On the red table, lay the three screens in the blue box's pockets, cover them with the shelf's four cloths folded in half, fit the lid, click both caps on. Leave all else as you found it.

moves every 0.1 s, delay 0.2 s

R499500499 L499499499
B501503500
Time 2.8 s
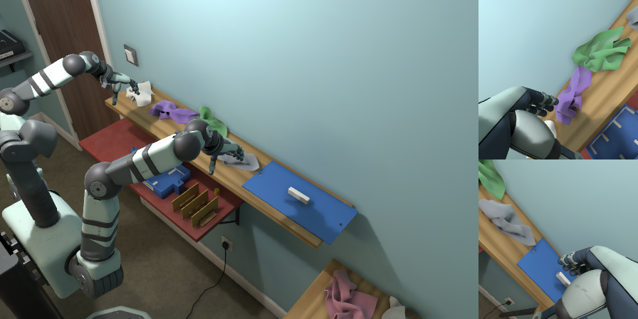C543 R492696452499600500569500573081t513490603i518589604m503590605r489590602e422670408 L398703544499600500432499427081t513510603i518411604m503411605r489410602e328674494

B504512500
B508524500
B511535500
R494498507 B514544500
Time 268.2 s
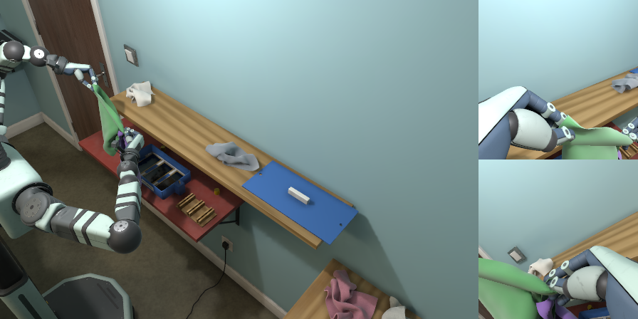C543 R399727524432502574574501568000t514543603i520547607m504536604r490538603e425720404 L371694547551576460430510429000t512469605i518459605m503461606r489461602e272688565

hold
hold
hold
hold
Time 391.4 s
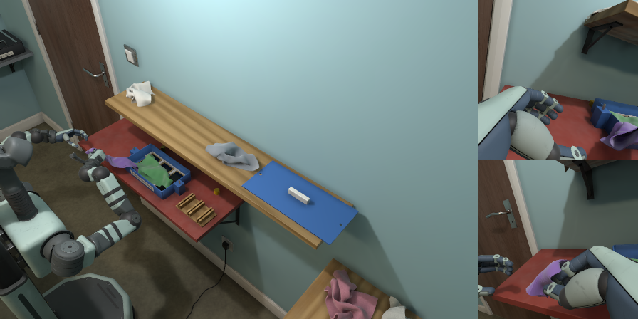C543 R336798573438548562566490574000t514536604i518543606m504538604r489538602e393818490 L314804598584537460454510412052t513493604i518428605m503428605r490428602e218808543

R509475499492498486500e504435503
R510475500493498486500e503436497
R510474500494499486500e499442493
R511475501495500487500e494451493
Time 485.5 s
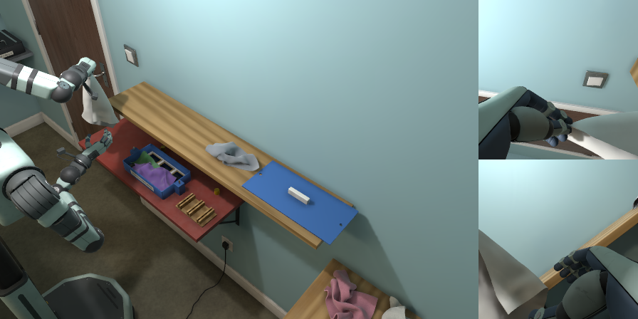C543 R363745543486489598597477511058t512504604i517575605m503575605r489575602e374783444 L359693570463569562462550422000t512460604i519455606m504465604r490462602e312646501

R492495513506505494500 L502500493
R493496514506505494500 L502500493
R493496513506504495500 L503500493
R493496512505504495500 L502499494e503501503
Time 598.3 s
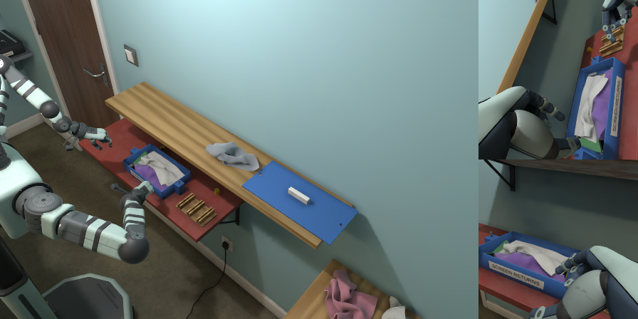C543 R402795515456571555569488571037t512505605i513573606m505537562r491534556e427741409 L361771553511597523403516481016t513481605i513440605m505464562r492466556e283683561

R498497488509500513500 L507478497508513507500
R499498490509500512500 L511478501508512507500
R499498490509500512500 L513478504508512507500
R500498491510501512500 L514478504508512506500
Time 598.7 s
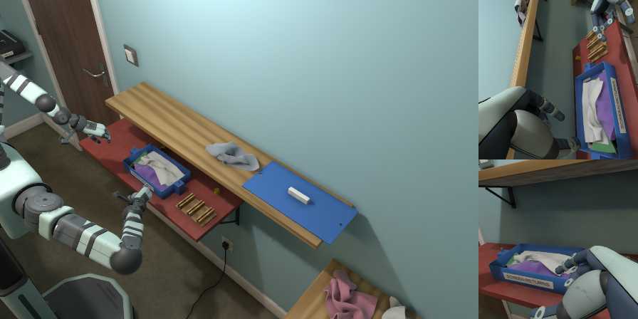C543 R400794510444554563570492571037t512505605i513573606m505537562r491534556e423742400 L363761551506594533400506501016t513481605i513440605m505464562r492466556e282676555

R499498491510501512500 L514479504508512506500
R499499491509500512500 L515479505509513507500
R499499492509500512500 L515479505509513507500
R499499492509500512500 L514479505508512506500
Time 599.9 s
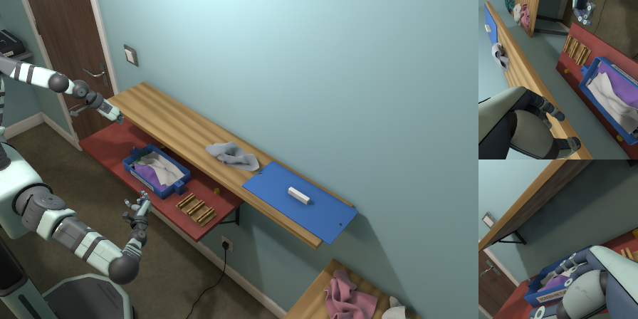C543 R400791501432503573573500568037t512505605i513573606m505537562r491534556e420749397 L379739558504582557413475542016t513481605i513440605m505464562r492466556e291668542

hold
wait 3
R498500501
R497500501 L497500501
hold
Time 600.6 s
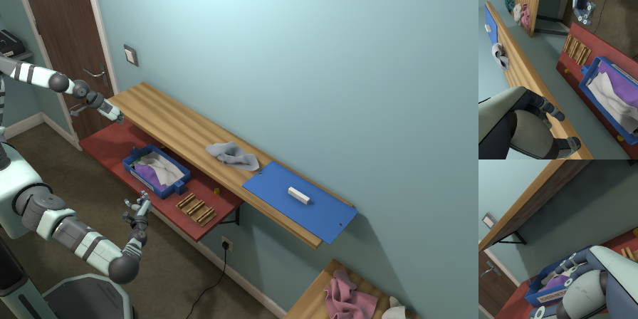C543 R400791501432502573573500568037t512505605i513573606m505537562r491534556e420749397 L379739558504582557413475542016t513481605i513440605m505464562r492466556e291668542

hold
hold
R499497500 L499497500e502500503
R499491500e501492501 L499491500e502494503
R499483500e501484501 L498483500e501485501
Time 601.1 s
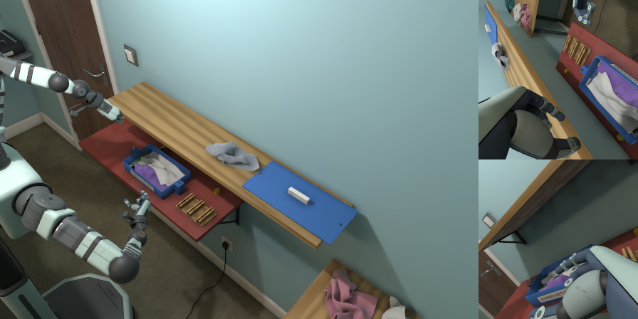C543 R400791501432502573573500568037t512505605i513573606m505537562r491534556e420749397 L379739558504582557413475542016t513481605i513440605m505464562r492466556e291668542

R498476500e500479500 L498477499e500480500
R498473500e500477498 L498474499e500479499
R499477500e500479500 L498477500e501480500
R499480500e500480501 L498480500e502480501
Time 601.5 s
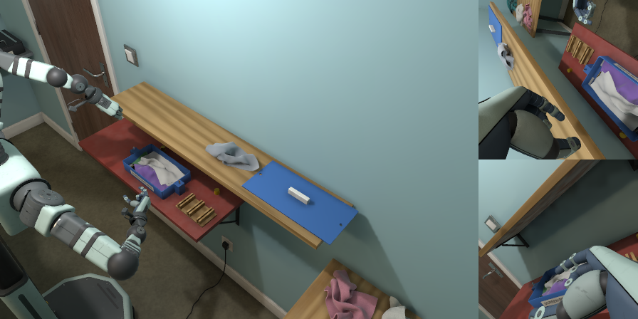C543 R400784501432502573573500568037t512505605i513573606m505537562r491534556e420743397 L379732558504582557413475542016t513481605i513440605m505464562r492466556e291662543

R499482500e500481502 L499482500e502480502
R499488500e501486503 L498488500e503484502
L498495500e502493502
hold
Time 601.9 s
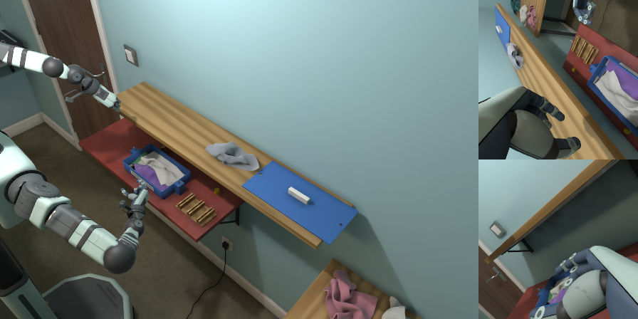C543 R400774501432502573573500568037t512505605i513573606m505537562r491534556e420734397 L379723558504582557413475542016t513481605i513440605m505464562r492466556e291653543

hold
hold
hold
B500499500
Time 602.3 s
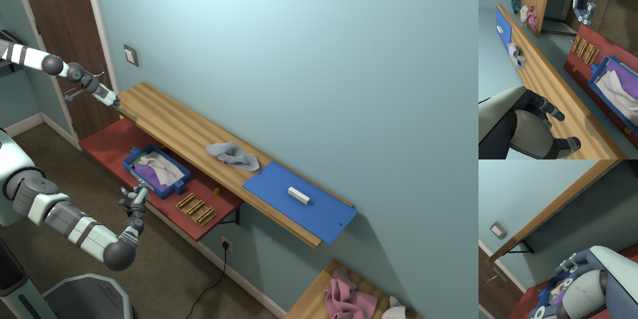C543 R400774501432502573573500568037t512505605i513573606m505537562r491534556e420732397 L379722558504582557413475542016t513481605i513440605m505464562r492466556e291651543

B501495500
B501490500
B502484500
B503477499
B503471499
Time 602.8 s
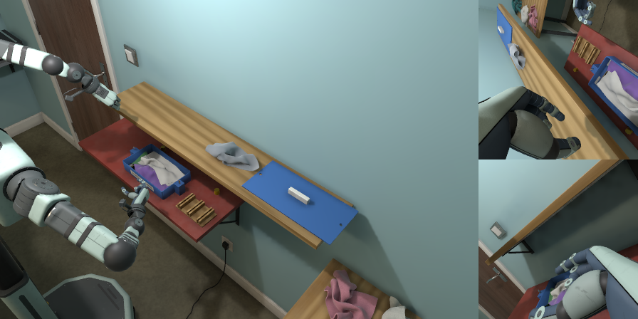C543 R401773501432502573573500568037t512505605i513573606m505537562r491534556e422732396 L380722557504582557413475542016t513481605i513440605m505464562r492466556e293651542

B504465500
B505461500
B505455499
B506451499
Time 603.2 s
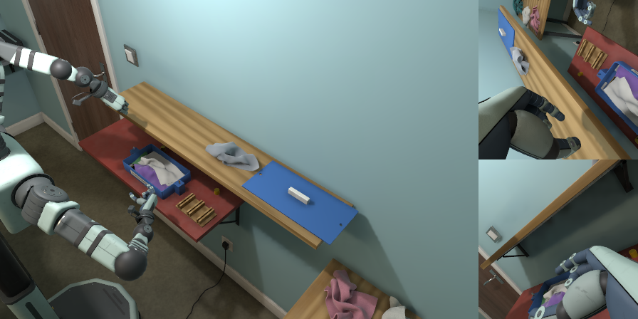C543 R411773493432502573573500568037t512505605i513573606m505537562r491534556e432732389 L390722550504582557413475542016t513481605i513440605m505464562r492466556e303651535

B507447499
B507445499
B507442499
B507440499
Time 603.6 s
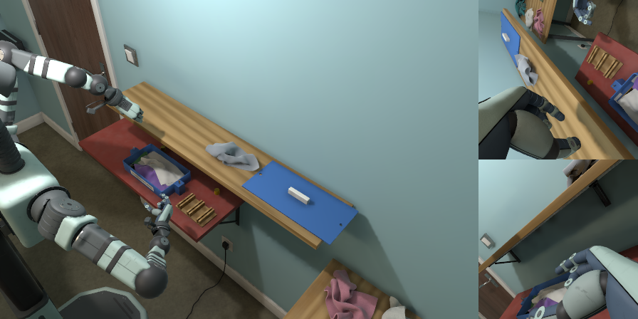C543 R428773480432502573573500568037t512505605i513573606m505537562r491534556e448732376 L408722537505582557413475542016t513481605i513440605m505464562r492466556e320651522

B507437499
B507437499
B507438499
B508437499
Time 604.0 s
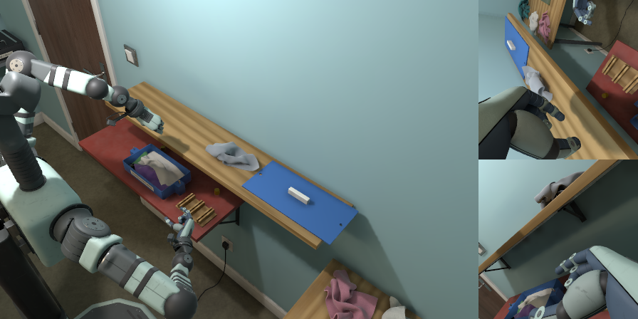C543 R450773464432502574574500568037t512505605i513573606m505537562r491534556e470732359 L429722520505582557413475543016t513481605i513440605m505464562r492466556e341651506

B508439499
R498499501 B507439499
B506442499
B506444499
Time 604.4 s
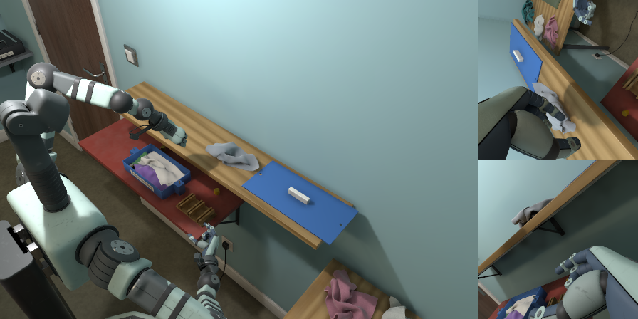C543 R472774446433502574574500567037t512505605i513573606m505537562r491534556e491732342 L452722503505582557413475543016t513481605i513440605m505464562r492466556e364651490

B506448499
B506452499
B506457499
B505461500
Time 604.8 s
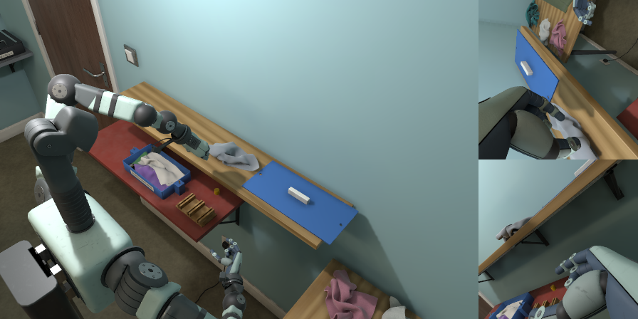C543 R492773431433502574574500567037t512505605i513573606m505537562r491534556e511732327 L472722488505582557413475543016t513481605i513440605m505464562r492466556e383651474

B504466500
B503472499
B503478499
B502484500
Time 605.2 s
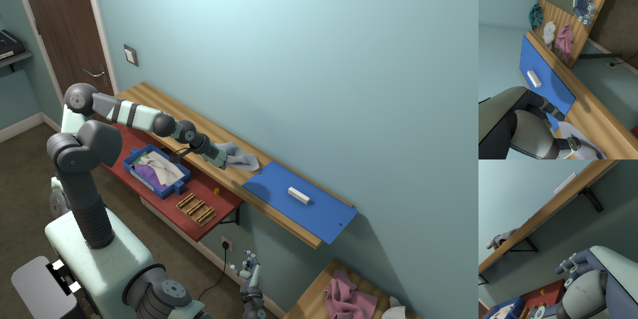C543 R506774421433502574574500567037t512505605i513573606m505537562r491534556e525732316 L486722477505582557413475543016t513481605i513440605m505464562r492466556e397651464

B501490500
hold
hold
hold
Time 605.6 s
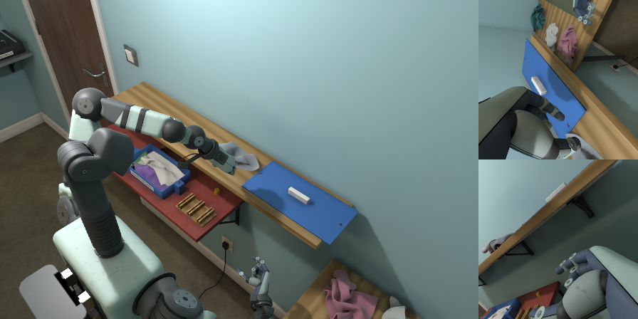C543 R512773415433502574574500567037t512505605i513573606m505537562r491534556e530732311 L492722472505582557413475543016t513481605i513440605m505464562r492466556e403651459

hold
hold
hold
hold
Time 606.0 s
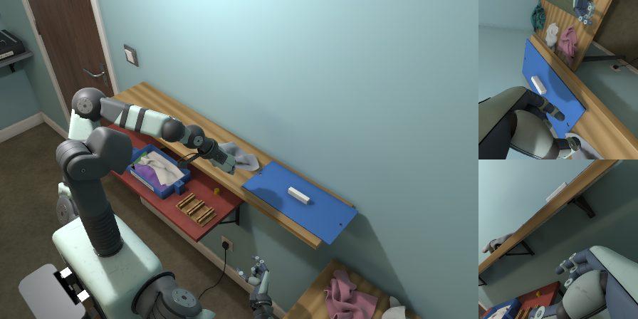C543 R512773416433502574574500567037t512505605i513573606m505537562r491534556e530732311 L491722473505582557413475543016t513481605i513440605m505464562r492466556e403651459

hold
hold
hold
L500500501
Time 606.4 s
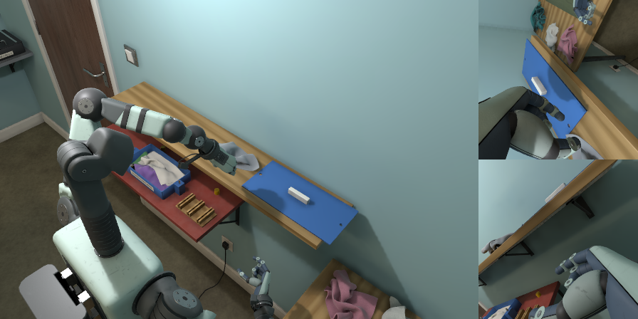C543 R512773416433502574574500567037t512505605i513573606m505537562r491534556e530732311 L492722472505582557413475543016t513481605i513440605m505464562r492466556e404651459

L503501503
L506502505
L510502509
L513503512
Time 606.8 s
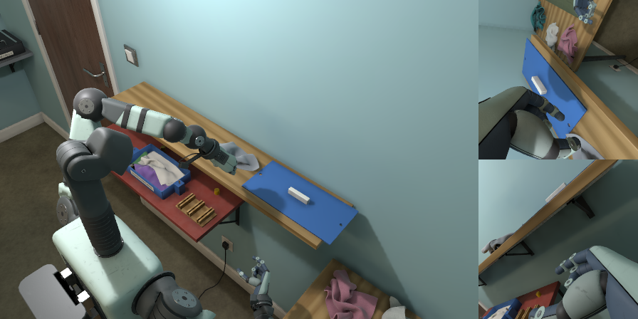C543 R512773416433502574574500567037t512505605i513573606m505537562r491534556e530732311 L493722473505582557413475543016t513481605i513440605m505464562r492466556e404651459

L515504513500499500500
L516504513
L517504513
L517504514
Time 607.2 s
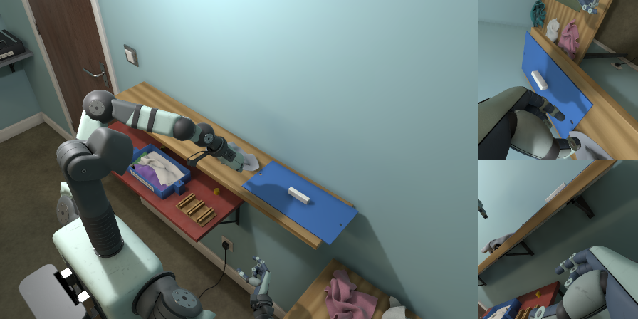C543 R512773416433502574574500567037t512505605i513573606m505537562r491534556e530732311 L499723478504582557413475543016t513481605i513440605m505464562r492466556e410653460

L517505515500499499500
L516506514
L515508513
L514510513
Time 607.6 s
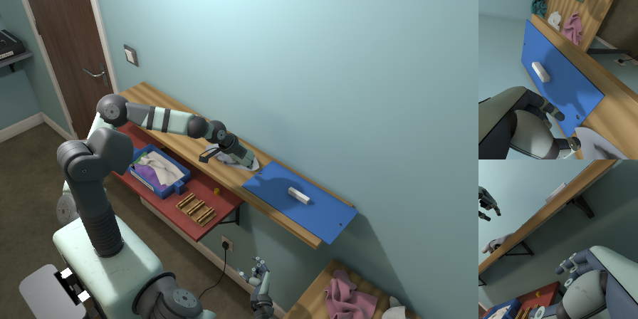C543 R512773416433502574574500567037t512505605i513573606m505537562r491534556e530732311 L507726484504582557413475542016t513481605i513440605m505464562r492466556e418657461

L513512513
L513513512
L512513511
L510512510
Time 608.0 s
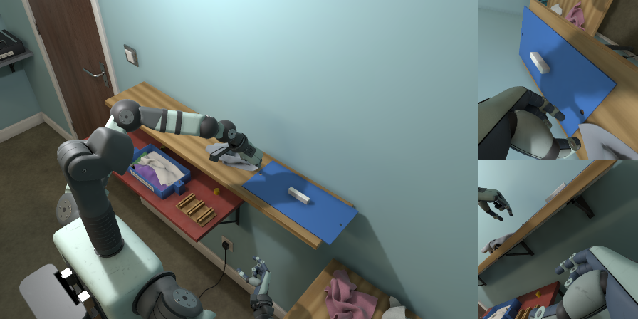C543 R512773416433502574574500567037t512505605i513573606m505537562r491534556e530732311 L514730490504582557413475542016t513481605i513440605m505464562r492466556e426662462

L507509508
L504507505
L502503503
L500501502
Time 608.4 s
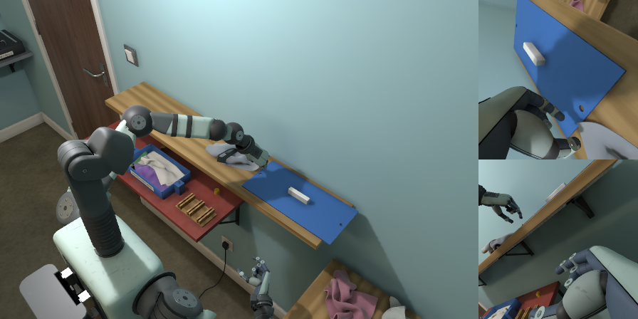C543 R512773416433502574574500567037t512505605i513573606m505537562r491534556e530732311 L520736495504582557413475542016t513481605i513440605m505464562r492466556e431668463

hold
hold
hold
hold
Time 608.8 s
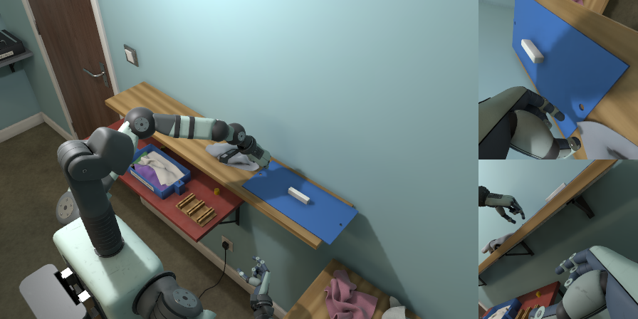C543 R512773416433502574574500567037t512505605i513573606m505537562r491534556e530732311 L521737496504582557413475542016t513481605i513440605m505464562r492466556e433669464

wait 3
L498500500
L498502500
L497503500
L497504501
L497505501
L497505501501499500500
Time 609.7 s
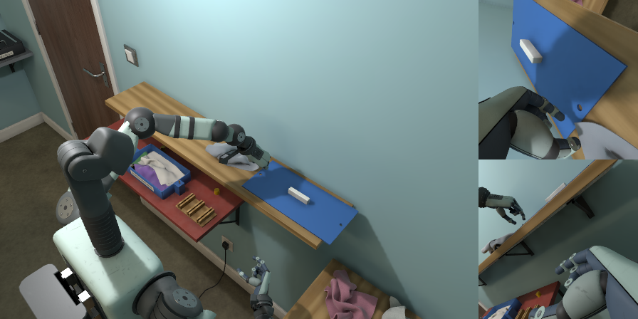C543 R512773416433502574574500567037t512505605i513573606m505537562r491534556e530732311 L520738496504582557413475542016t513481605i513440605m505464562r492466556e433669464

L497505501
L498505501
L498505501
L497504501
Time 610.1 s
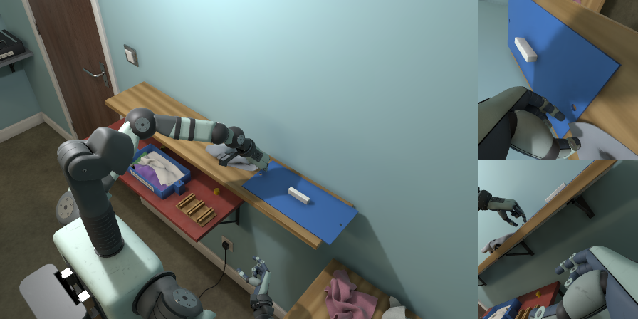C543 R512773416433502574574500567037t512505605i513573606m505537562r491534556e530732311 L520741496504581558412475541016t513481605i513440605m505464562r492466556e433670464

hold
L498501500
hold
hold
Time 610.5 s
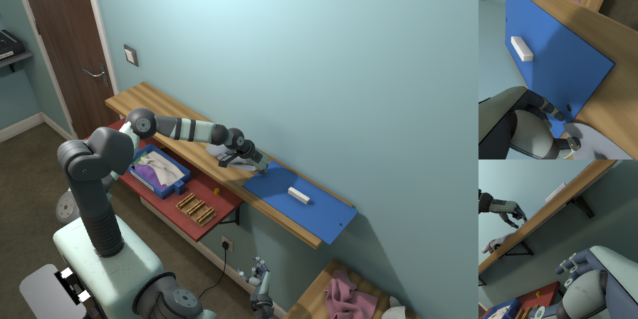C543 R512773416433502574574500567037t512505605i513573606m505537562r491534556e530732311 L520742497504581558412475541016t513481605i513440605m505464562r492466556e433670465

L498499500
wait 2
Lt500495500i500503500
Lt500494500i500504500
Lt500494500i500504500
Lt500495500i500504500
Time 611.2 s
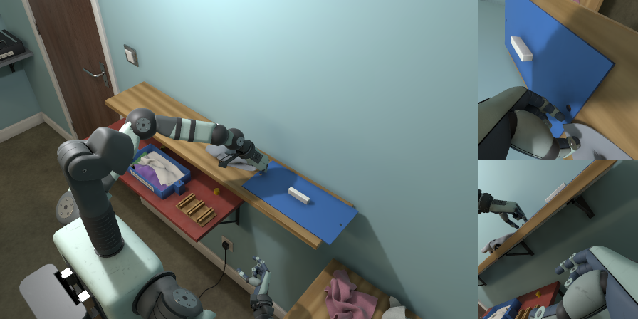C543 R512773416433502574574500567037t512505605i513573606m505537562r491534556e530732311 L520742497504581558412475541014t513479605i513442605m505464562r492466556e433671465

Lt500495500i500504500
Lt500495500i500504500
Lt499495500i500504500
Lt499495500i500505500
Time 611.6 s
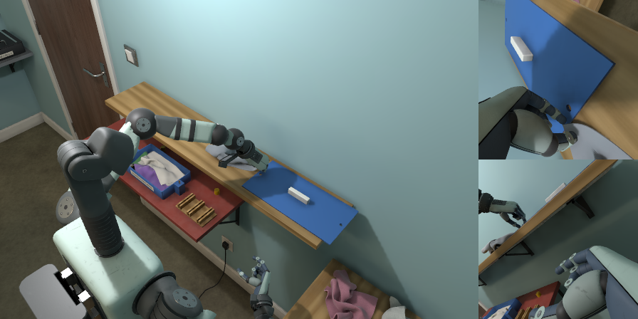C543 R512773416433502574574500567037t512505605i513573606m505537562r491534556e530732311 L520742497504581558412475541005t513472605i513446605m505464562r492466556e433671465

Lt499495500i500505500
Lt500495500i500505500
Lt501496500i501505500
Lt501494500i501505500
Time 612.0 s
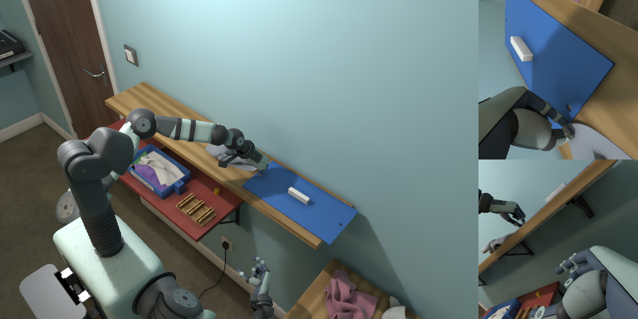C543 R512773416433502574574500567037t512505605i513573606m505537562r491534556e530732311 L520742497504581558412475541000t512467605i513452606m505464562r492466556e433671465

Lt500493499i501506499
Li501507498
Lt500492498i500505499
Lt502480493i503517493m500500499r500500499
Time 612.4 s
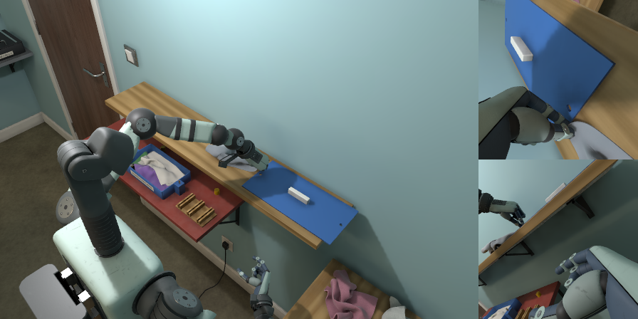C543 R512773416433502574574500567037t512505605i513573606m505537562r491534556e530732311 L520742497504581558412475541000t512466606i514454606m505464562r492466556e433671465

Lt504468485i506529485m500500497r500500497
Lt506460478i508535478
Lm500500497
L497500501m500500497r500500498
L496500502r500500498
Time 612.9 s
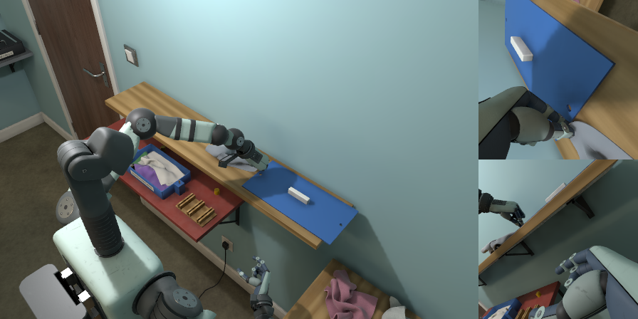C543 R512773416433502574574500567037t512505605i513573606m505537562r491534556e530732311 L520742497504581558412475541000t513465606i514455606m505463560r492466553e433671465

L496500502m500500497r500500498
L496500503r500500498e499505505
L495501503m500500497r500500498e498505506
L495501504r500500498e499503504
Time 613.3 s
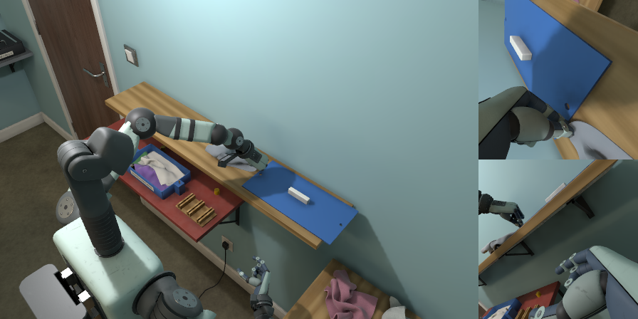C543 R512773416433502574574500567037t512505605i513573606m505537562r491534556e530732311 L519743497504581558412475541000t513465606i514454606m505463557r492466551e433671465

L495501503m500500498r500499498e499502503
L495501503499501500500m500499498e499502502
L495501503r500499499
L496501503500500500500r500499499
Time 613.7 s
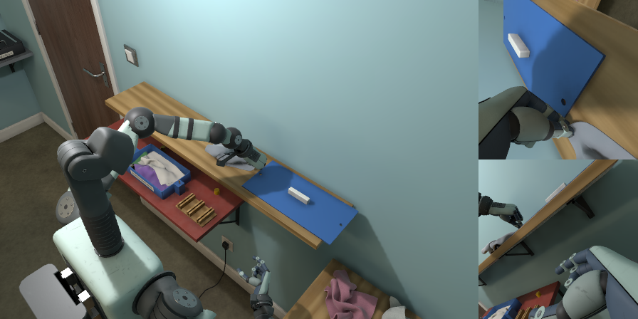C543 R512773416433502574574500567037t512505605i513573606m505537562r491534556e530732311 L518743499504581558412475541000t513465606i514454606m505463554r492466549e431671467

L496501503
Lr500499499
hold
L498501501
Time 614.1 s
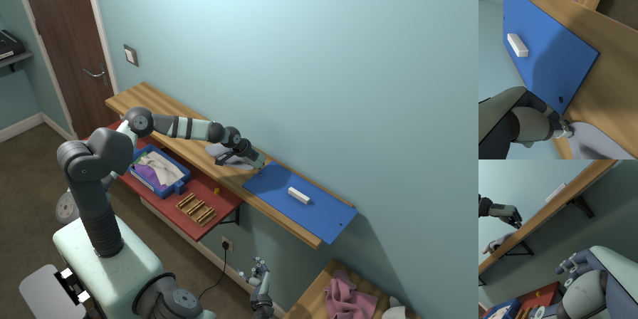C543 R512773415433502574574500567037t512505605i513573606m505537562r491534556e530732311 L517743500504582558413475542000t513465606i514454606m505462553r492464547e430671468

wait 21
L498499500
L498498500
L498496500
L497493499
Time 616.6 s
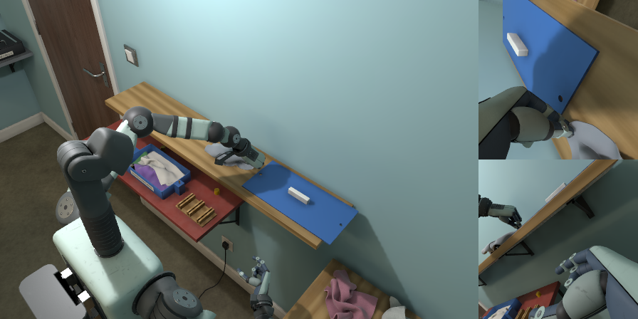C543 R512773416433502574574500567037t512505605i513573606m505537562r491534556e530732311 L516743500504582558413475542000t513464606i514454606m505462553r492464547e430671468

L497491499
L497491499
L497492499
L498493499
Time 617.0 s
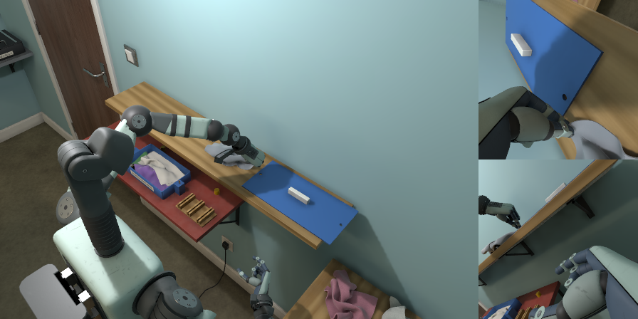C543 R512773416433502574574500567037t512505605i513573606m505537562r491534556e530732311 L516741500504582558413475542000t513464606i514454606m505462553r492464547e429670467

L498495499
L498496499
hold
L498498500
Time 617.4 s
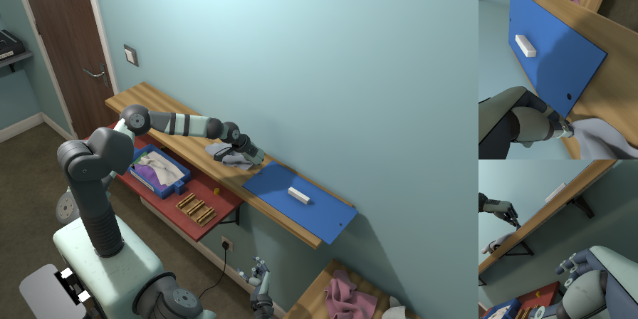C543 R512773416433502574574500567037t512505605i513573606m505537562r491534556e530732311 L516738499504582558413475542000t513464606i513454606m505462553r492464547e429669467

hold
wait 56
L499500500500500499500
L499500499499500498500
L499500499498500498500
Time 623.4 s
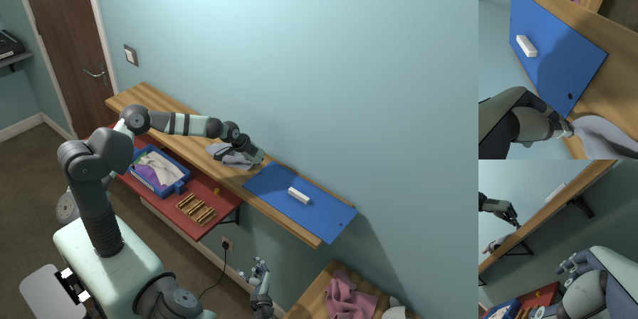C543 R512773416433502574574500567037t512505605i513573606m505537562r491534556e530732311 L516738499504582557413475542000t513464606i513454606m505462553r492464547e429668466

L500501498498500498500
L501501498497500497500
L502501497497500496500
L502501497497500496500
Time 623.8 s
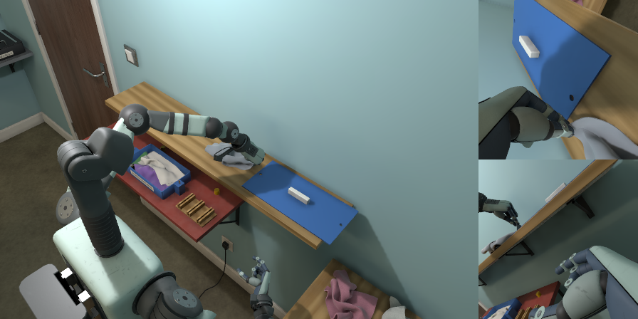C543 R512773416433502574574500567037t512505605i513573606m505537562r491534556e530732311 L516738499506583556412478542000t513464606i513454606m505462553r492464547e428669467

L501501497496500496500
L501501498497500496500
L501501499498501497500
L500500499498501498500
